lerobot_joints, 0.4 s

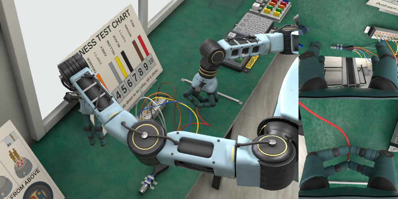R joints 37 49 -53 116 64 -87 48, 405 -156 45, 1 19 -98, 99 11 4, 0, tips 19 -5 110, 19 7 109, -19 5 108, -19 -6 108. L joints 79 19 -65 45 82 -111 127, 560 182 172, -31 -14 -94, 21 -97 8, 112, tips 19 66 131, 19 -66 131, -19 -66 131, -19 66 131. Torso joints 652. Base. Camera 16 854 1121, 36 -61 -70, -85 -52 1
{"right_j1.pos": 36.5, "right_j2.pos": 49.3, "right_j3.pos": -53.0, "right_j4.pos": 116.2, "right_j5.pos": 63.7, "right_j6.pos": -87.0, "right_j7.pos": 47.8, "right_grip.pos": 0, "right_thumb_x.pos": 18.6, "right_thumb_y.pos": -4.7, "right_thumb_z.pos": 109.6, "right_index_x.pos": 18.6, "right_index_y.pos": 7.4, "right_index_z.pos": 109.5, "right_middle_x.pos": -18.6, "right_middle_y.pos": 5.4, "right_middle_z.pos": 108.4, "right_ring_x.pos": -18.6, "right_ring_y.pos": -5.6, "right_ring_z.pos": 108.4, "left_j1.pos": 79.1, "left_j2.pos": 19.4, "left_j3.pos": -64.5, "left_j4.pos": 45.3, "left_j5.pos": 82.4, "left_j6.pos": -110.6, "left_j7.pos": 127.0, "left_grip.pos": 100, "left_thumb_x.pos": 18.6, "left_thumb_y.pos": 66.1, "left_thumb_z.pos": 131.1, "left_index_x.pos": 18.6, "left_index_y.pos": -66.1, "left_index_z.pos": 131.1, "left_middle_x.pos": -18.6, "left_middle_y.pos": -66.1, "left_middle_z.pos": 131.0, "left_ring_x.pos": -18.6, "left_ring_y.pos": 66.1, "left_ring_z.pos": 131.1, "t1.pos": 651.7, "forward.pos": 0.0, "left.pos": 0.0, "turn_left.pos": 0.0}

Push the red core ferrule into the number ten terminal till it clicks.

{"right_j1.pos": 34.5, "right_j2.pos": 52.1, "right_j3.pos": -48.5, "right_j4.pos": 113.5, "right_j5.pos": 71.7, "right_j6.pos": -79.0, "right_j7.pos": 43.1, "right_grip.pos": 0, "right_thumb_x.pos": 18.6, "right_thumb_y.pos": 2.3, "right_thumb_z.pos": 103.6, "right_index_x.pos": 18.6, "right_index_y.pos": -4.8, "right_index_z.pos": 100.5, "right_middle_x.pos": -18.6, "right_middle_y.pos": -3.6, "right_middle_z.pos": 101.4, "right_ring_x.pos": -18.6, "right_ring_y.pos": 3.5, "right_ring_z.pos": 101.4, "left_j1.pos": 79.0, "left_j2.pos": 19.4, "left_j3.pos": -64.5, "left_j4.pos": 45.3, "left_j5.pos": 82.4, "left_j6.pos": -110.5, "left_j7.pos": 127.0, "left_grip.pos": 100, "left_thumb_x.pos": 18.6, "left_thumb_y.pos": 66.1, "left_thumb_z.pos": 131.1, "left_index_x.pos": 18.6, "left_index_y.pos": -66.1, "left_index_z.pos": 131.1, "left_middle_x.pos": -18.6, "left_middle_y.pos": -66.1, "left_middle_z.pos": 131.0, "left_ring_x.pos": -18.6, "left_ring_y.pos": 66.1, "left_ring_z.pos": 131.1, "t1.pos": 653.0, "forward.pos": -0.1, "left.pos": -0.1, "turn_left.pos": 0.0}
